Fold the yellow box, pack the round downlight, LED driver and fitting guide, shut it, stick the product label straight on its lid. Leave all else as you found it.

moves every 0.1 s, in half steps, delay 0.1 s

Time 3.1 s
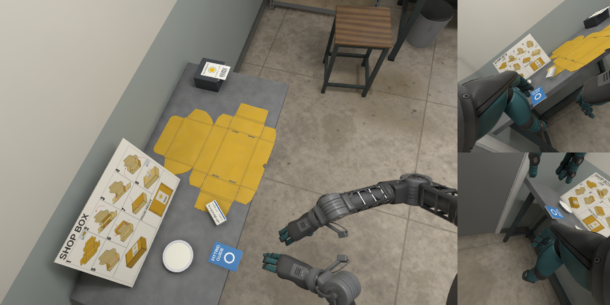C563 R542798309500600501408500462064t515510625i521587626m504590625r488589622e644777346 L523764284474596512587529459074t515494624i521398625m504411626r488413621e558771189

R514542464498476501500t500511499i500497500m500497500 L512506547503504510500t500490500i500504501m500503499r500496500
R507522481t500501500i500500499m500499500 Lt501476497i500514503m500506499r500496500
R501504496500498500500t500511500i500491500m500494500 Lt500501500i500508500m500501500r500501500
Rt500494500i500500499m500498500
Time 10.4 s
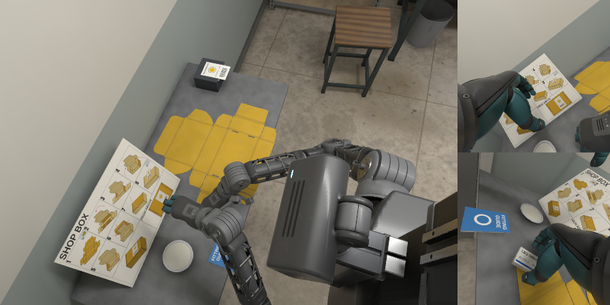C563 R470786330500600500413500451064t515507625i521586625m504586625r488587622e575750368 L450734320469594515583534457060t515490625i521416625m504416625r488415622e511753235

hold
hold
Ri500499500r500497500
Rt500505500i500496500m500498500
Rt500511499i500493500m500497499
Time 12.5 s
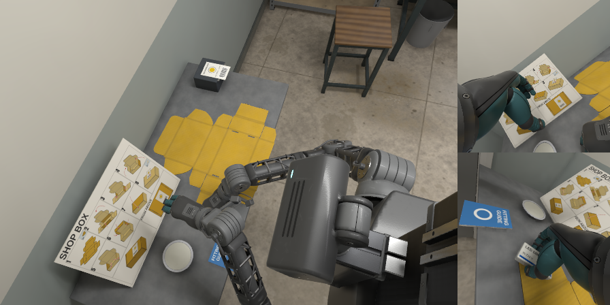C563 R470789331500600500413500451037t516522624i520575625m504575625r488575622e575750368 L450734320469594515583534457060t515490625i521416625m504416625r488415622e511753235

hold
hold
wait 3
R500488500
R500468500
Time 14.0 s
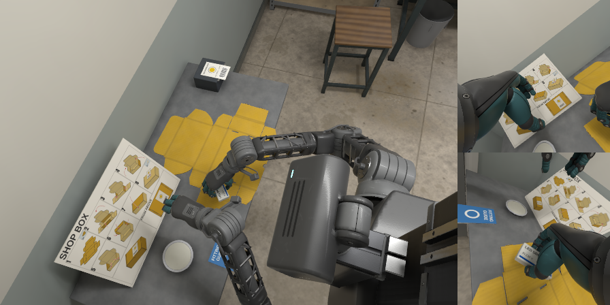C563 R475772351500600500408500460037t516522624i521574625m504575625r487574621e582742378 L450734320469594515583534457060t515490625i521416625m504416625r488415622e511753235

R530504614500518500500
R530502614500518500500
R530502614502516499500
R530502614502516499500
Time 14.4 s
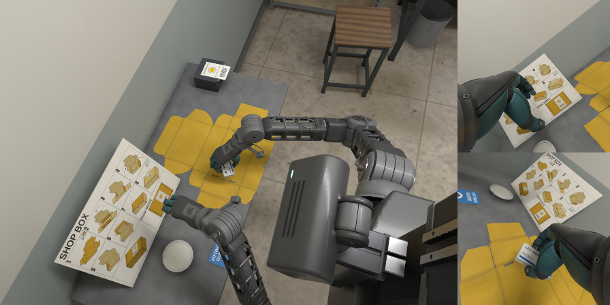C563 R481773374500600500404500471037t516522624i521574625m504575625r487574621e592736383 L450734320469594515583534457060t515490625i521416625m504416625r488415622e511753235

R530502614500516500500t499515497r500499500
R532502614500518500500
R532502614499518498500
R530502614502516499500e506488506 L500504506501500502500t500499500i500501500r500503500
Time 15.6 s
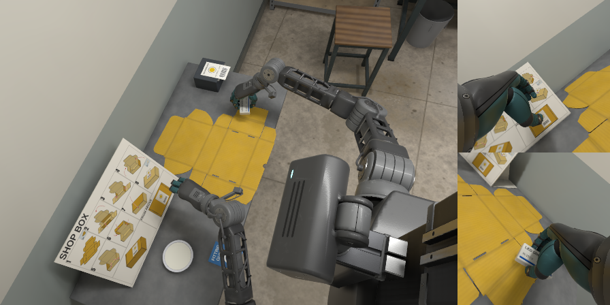C563 R499774442500600500400500505037t515522624i521574625m504575625r487575622e595726390 L448753344457585529571552453036t515476624i521427625m504422625r488422622e496748230

R530508612502516499500 L496590562508510512500t499510502i500496501m500501501e469462528
R528522606500516500500 L496594537507506508500e473466523
R521554577500512500500 L498568513e485480513
R511580545502508499500
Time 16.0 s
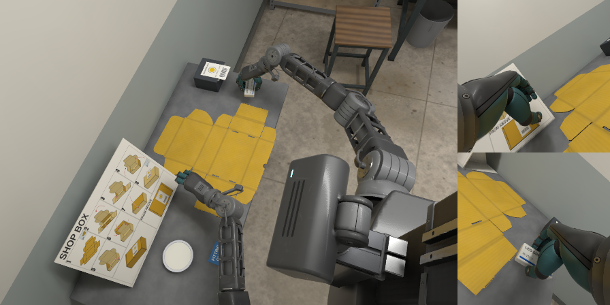C563 R505776465500600500401500516037t515522624i521574625m504575625r487575622e584722393 L446770357451579537563561452036t515477624i521427625m504425625r488425622e490741236

R503578516t502515496m500497500
R499556504 L500500500
R499526502
hold
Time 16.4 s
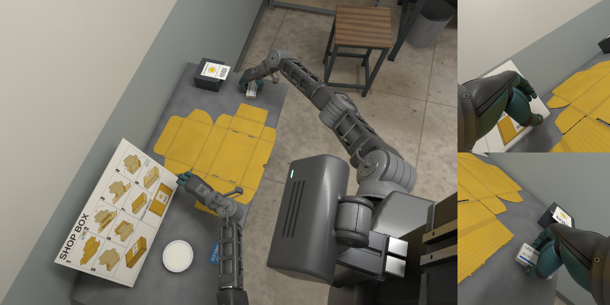C563 R507789470500600500402500519037t515522624i521574626m504575625r487575622e574723393 L446774357451579537563562452040t515480625i521426626m504425626r488425622e489740236

hold
R501504498499500498500
hold
hold
hold
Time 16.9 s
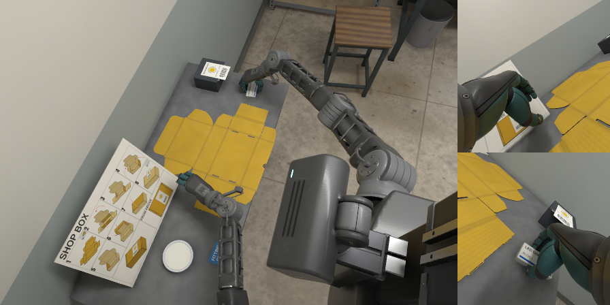C563 R507790471500600500402500519037t516522624i521574625m504575625r487575622e573723393 L446774358451579538563562452040t515480625i521426626m504425626r488425622e489740236

hold
Rt500508499i500495499m500498500r500499500
Rt500499500i500499500m500499500r500499500
Rt500498500i500502500m500502500r500502500
Rt500496500i500504500m500504500r500505500
Rm500504500
Rm500501500r500502500
Ri500503500
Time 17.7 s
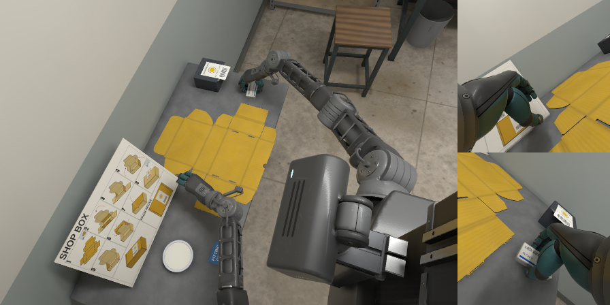C563 R507790471500600500402500519044t516519624i521577625m504578625r487579622e573723393 L446774358451579538563562452040t515480625i521426626m504425626r488425622e489740236

Rt500498500
Rt500493500i500506500m500503500r500503500
Rt500492500i500506500m500504500
Rt499492500i500506500
R499504498t499494500m500504500
hold
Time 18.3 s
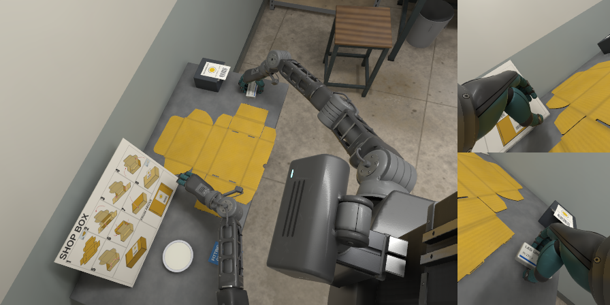C563 R507790471500600500402500519054t515512624i521582625m504580625r487582622e573723393 L446774358451579538563562452040t515480625i521426626m504425626r488425622e489740236

Rt500501501
R499482498501500502500t500506500i500498500m500499500
R496444495501502504500t501513500i500494500m500496500
R491424490505508509500t501519498i500489500m500494500r500498500
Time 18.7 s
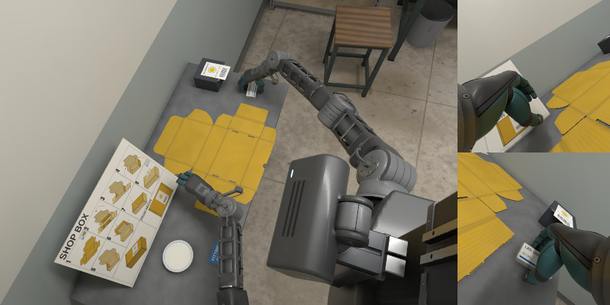C563 R507789471500600500402500519057t515511624i521584625m504583625r487582622e574723393 L446774358451579538563562452040t515480625i521426626m504425626r488425622e489740236

R479434479508514519500t501517497i500490499m500494499
R472458469510518526500t499495500i500501500m500499500r500497500
R470472463511520530500t499488502
R469478466513522529500t499489502i500504501m500501501r500497500
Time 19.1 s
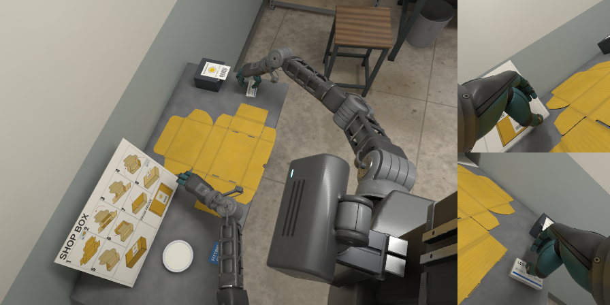C563 R503776467489599506404488527032t516528622i521573625m504576624r487580622e587726391 L446774358451579538563562452040t515480625i521426626m504425626r488425622e489740236

R469482468513522529500r500498500
R467490466513520529500t500504500i500498500r500498500
R468500464513520529500t500501500m500498500
R468506464513520528500t500503500i500498500m500499500r500498500
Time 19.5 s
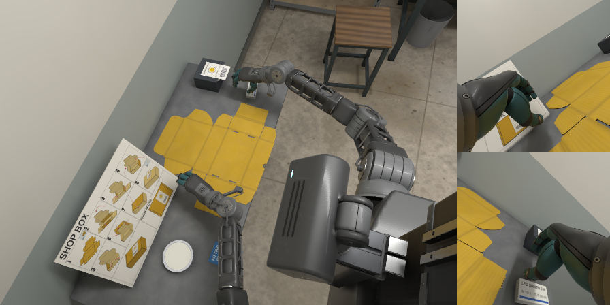C563 R496772461472594518414467539045t515517624i521577626m504577625r487577622e597733384 L446774358451579538563562452040t515480625i521426626m504425626r488425622e489740236

R467510466513520528500t500499500m500498500
R465514467513520529500t500503500i500499500m500499500r500498500
R464514465513520529500t500508499i500496500m500498500
R472512471511516522500t500501500i500499500
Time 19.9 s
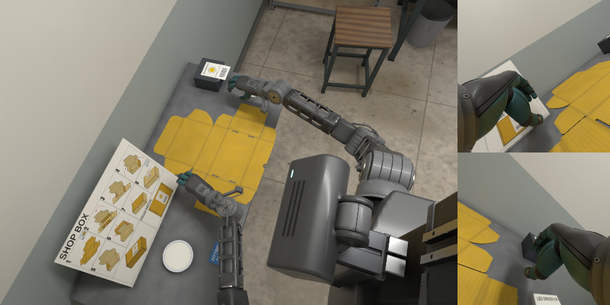C563 R489774455457585530428448546041t515519624i521575626m504576625r487576622e596745372 L446774358451579538563562452040t515480625i521426626m504425626r488425622e489740236

R485506484505510511500t500498500
hold
hold
hold
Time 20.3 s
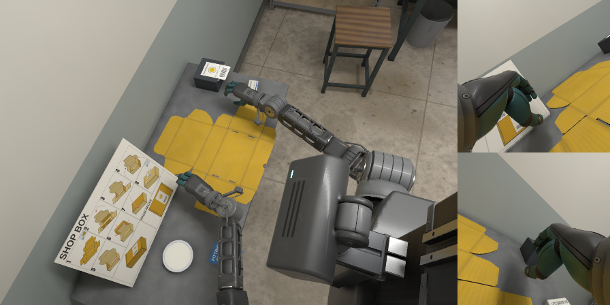C563 R485775451452579538438439549038t515521624i521574626m504574625r487575622e590753362 L446774357451579537563562452040t515480625i521426626m504425626r488425622e489740236

Rt500499500
hold
R497520503 L499520502e495494504
R492554507 L495558504e490484516
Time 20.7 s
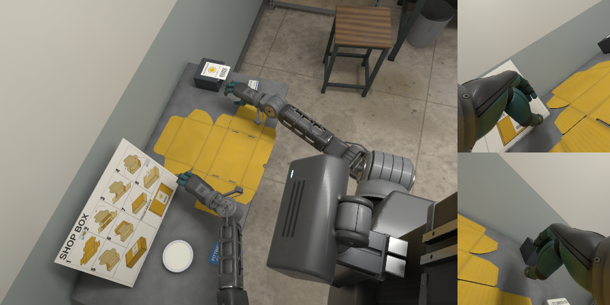C563 R485775451452579538438439549039t515520624i521574626m504574625r487575622e590753362 L446774357451579537563562452040t515480625i521426626m504425626r488425622e489740236

R490572507 L492576502e494482521
R493558504 L494560500e501490518
R506532498 L500534500
R522514489 L504514499
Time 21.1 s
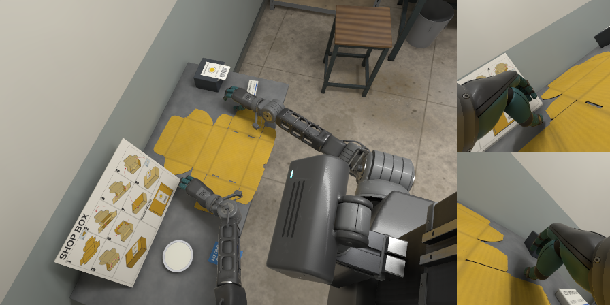C563 R484786452452579538438439549039t515520624i521574626m504574625r487575622e589752364 L445785358451579538562562452040t515480625i521426626m504425626r488425622e489737240

R536512481 L505508496
R543508477t499494501 L507506496t501503500
R545506476t499492501 L509506495t501504500
R543506477t499489502 L511504495t501506501
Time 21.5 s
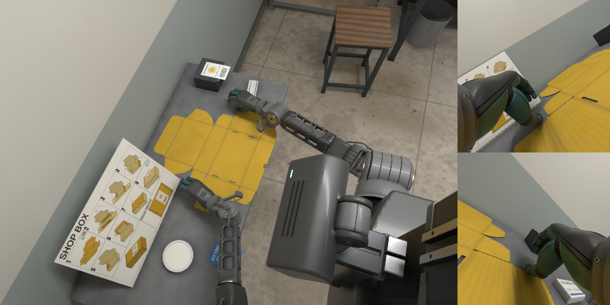C563 R489787450451579538438438548033t516526623i521574626m504574625r487575622e594752362 L445787358451579538563562452036t514477624i521426626m504425626r488425622e489738240

R543508477t498488502 Lt501507501
R542508475t498488501 L507502496t501508501
R544510474t498487501 L503504497t501509501
R546510472t498486501 L503504497
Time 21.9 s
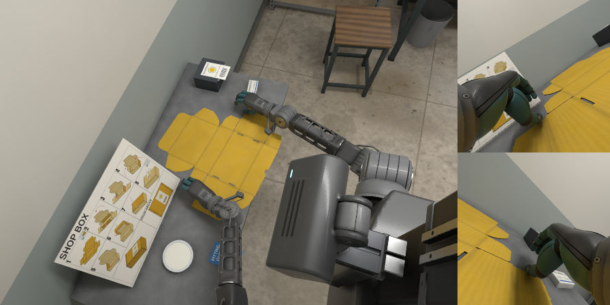C563 R496787446451579538438438548035t516524624i521574626m504574625r487575622e602753358 L446786358451579538562562452037t515477624i521426626m504425626r488425622e489738239

R544488472t499486501 L506482494t501509501
R540450473t498485501 L519444486
R545420470t499487500 L536414473t500506500
R556410464t500501500 L553410461t499497500e472498448
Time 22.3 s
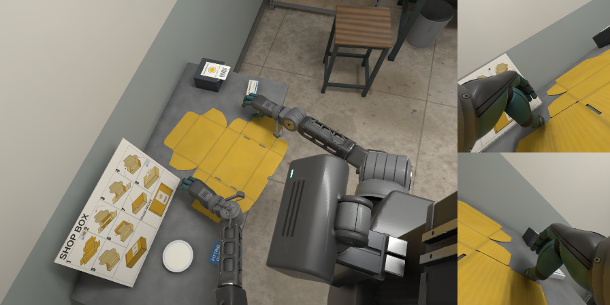C563 R504783441452579538438439549046t514513625i521574626m504574625r487575622e610753353 L448782356451579538563562452045t516485625i521426626m504425626r488425622e488738237

R554434465t501508500 L554434465t499495500
R533468478t501509500 L535468479
R508492493
hold
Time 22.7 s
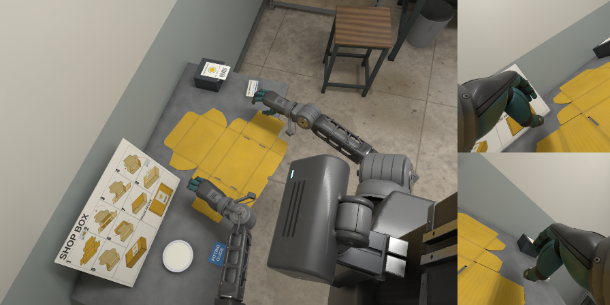C563 R514770435452579538437439549043t515516625i521574626m504574625r487575622e619751346 L457769350451579538563562452042t515482625i521426626m504425626r488425622e484738229

R499498502
R504502493t500502500i500499500r500499500 L502500501499502498500t500499500m500501500r500501500
R517508459503498503500m500499500 L508504512495512497500
R529514422504496507500r500498500 L512504526493522496500t500498500i500501500m500501500r500501500
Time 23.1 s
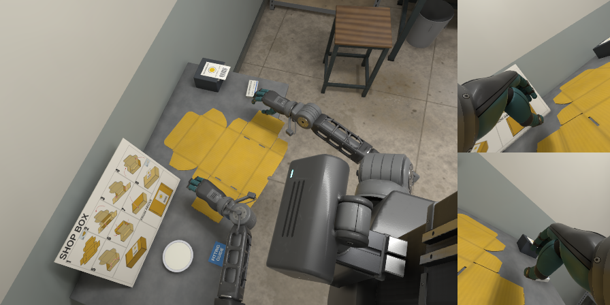C563 R513770435452579538438439549040t515519625i521574626m504574625r487575622e619750346 L457769350452579538563561452041t515481625i521426626m504425626r488425622e484738229

R539520400505496509500t500506499i500496500m500498500r500499500 L516506533490528495500m500501500
R542520395504496507500t500502500i500499500m500499500r500498500 L519508536490530495500m500501500r500501500
R540518398506496506500t500506499i500497500m500498500 L518506538490530495500
R538516399507496508500t500501500i500499500m500499500r500498500 L518506538490530495500t500499500i500501500m500501500r500502500e483470520
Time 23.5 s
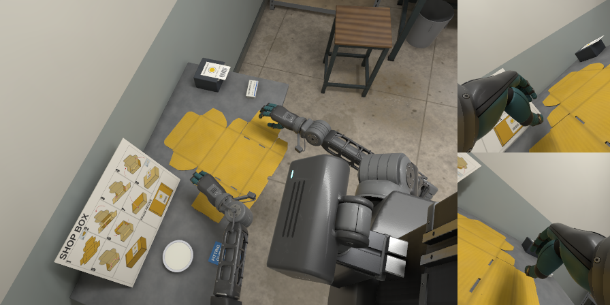C563 R520772417447575539439434545034t515523624i521571626m504573625r487573622e629747332 L460770356461583540555556438038t515480625i521427626m504427626r488426622e482735231

R538518399507496508500t500499500i500499500m500498500 L517506537490528495500e482466522
R538520399505496509500t500499500i500499500m500499500r500498500 L517508537490528495500t500498500i500502500m500502500
R538520399505496509500m500498500r500499500 L519508536489528493500
R534522400507496510500m499500500r500498500 L520506538489530493500t500498499r500501500
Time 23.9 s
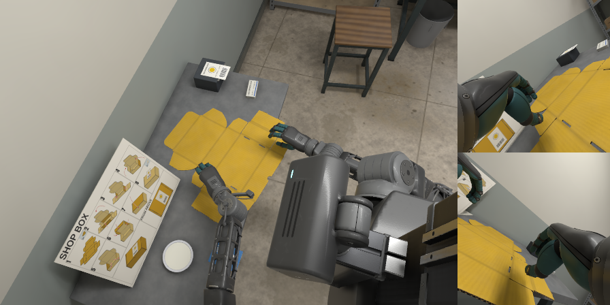C563 R528776397442571541442429541032t515523624i521570625m504571625r487571622e641738318 L464772364472587541543550425036t515479625i521428626m504428626r488428622e479729235

R522532406512496517500t500505499i500497499m500499499r500499500 L517506537489530493500
R506544417516498524500t500502500i500498500m500498500r500499500 L515506537490530495500i500501500m500501500r500501500
R492550431519498530500t500504500i500497500r500499500 L515506537490528495500e500460542
R485550444522498531500t500500501i500500501m500498501e473540527 L518506538490528495500i500502500r500501500e508460546
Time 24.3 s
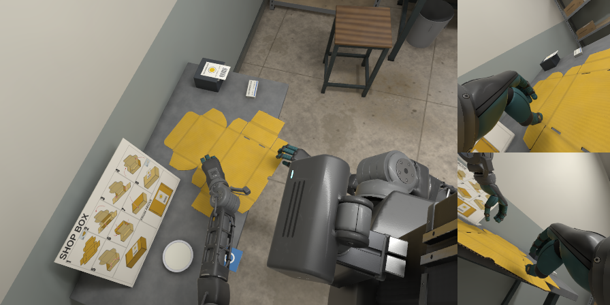C563 R532781379434560545450420534027t515526624i521568625m504569625r488569622e646731312 L468774371484591539529542414033t515477624i521429626m504429626r488429622e477721243

R485550457519498530500t500504500i500498500m500499500r500499500e467544543 L519508534492526494500t500495499i500504499m500502499e511458549
R487550464518500526500t500499500i500501500e463544545 L516504533492524494500t500501500i500501500m500501500e511448551
R488542474512500519500 L509502524494518495500t500500501e511454545
R493524485i500501500 L504500513497510497500e508474525
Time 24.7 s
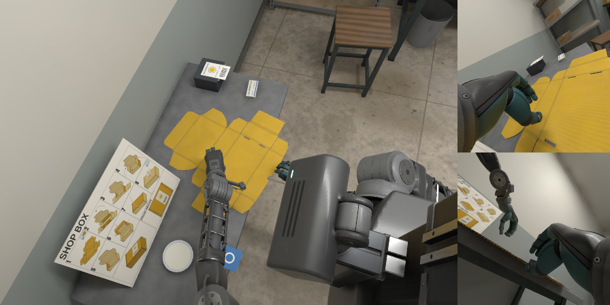C563 R530790369424539552468408522023t515529624i521566625m504568625r488568622e640739318 L472775378494593535514536408028t515474624i521432625m504431625r488430622e478712252

Le502492508
R502500499 Lt500499500
hold
R496500501i500499500r500499500
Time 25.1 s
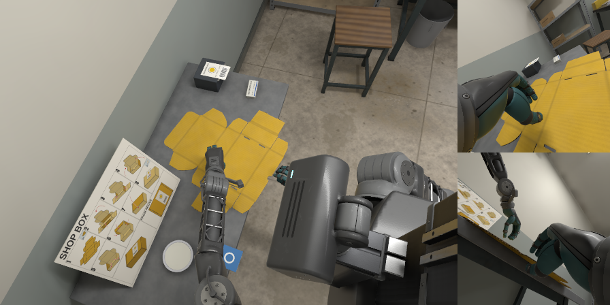C563 R529793367422535553472406520026t515526624i521567625m504568625r488568622e637742320 L473775380496594534510534407030t515476625i521431626m504431625r488430622e479709255

R486500508t500505499i500497499m500499500 L498512494502496499500
R474500518t500502500i500498500m500498500r500498500 L498524488504494501500e508552477
R468498526t501508498i500496499 L497536484507492502500e514572469
R468500526t500501500i500498500m500497500r500496500 L497536484507492502500e520574469
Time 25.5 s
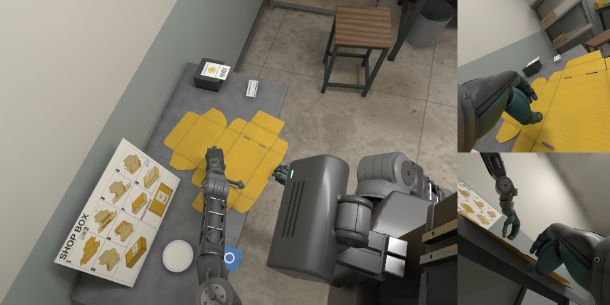C563 R526793369422535553472406520022t515529624i521565625m504567625r488567622e636743320 L472777379496594535512535407030t515475625i521431626m504431625r488430622e480713254

R479500519t501509498i500495499m500497499 L497536484507490502500
Rt499499501i500499500m500497500 L495532485506492500500
Rt501508498i500495499m500497499 L497524489504494501500
Rt499496502i500501501m500499501
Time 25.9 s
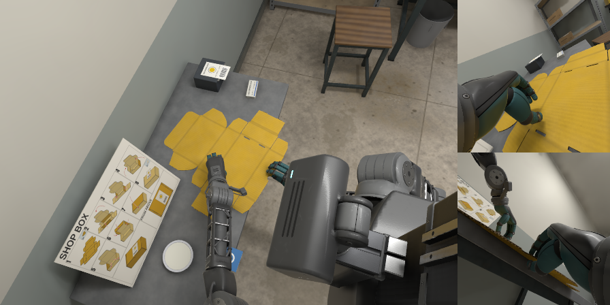C563 R522793373422535552471406520012t516535623i521561624m504563625r488563622e633745322 L472784376493592539517540410030t515475625i521431626m504431625r488430622e484726248

Rt501509497i500495499m500498499
Rt499497502i500500501m500498501r500497500
Rt500507498i500496499m500498499
Rt501515494i499491497m500495498r500494500
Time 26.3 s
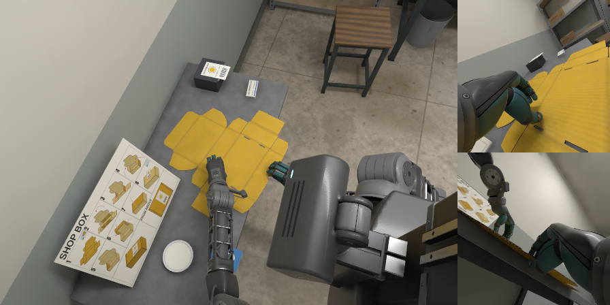C563 R522793373422535552471406520006t516538622i521559624m504561625r488562622e633745322 L471785375492591540518541410030t515475625i521431626m504431625r488430622e485728247

Rt500497501i500501500m500499500r500499500
Rm500502501r500498500
Rt500498501i500499500m500501501r500498500
Rt500496501i500501501r500502500
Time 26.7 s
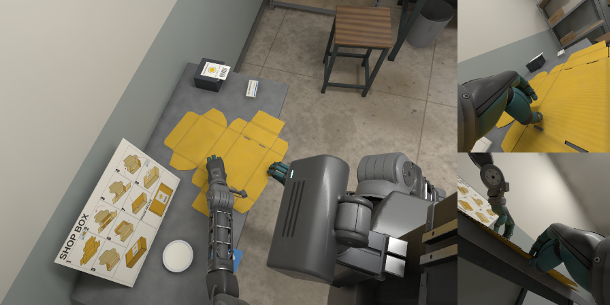C563 R522793373422535553471406520007t515537623i521559625m504559625r488559622e633745322 L471785375492591540518541410030t515475625i521431626m504431625r488430622e485728247

hold
hold
Rt500502499i500498499r500498500
Rt501514496i500492497m500497499
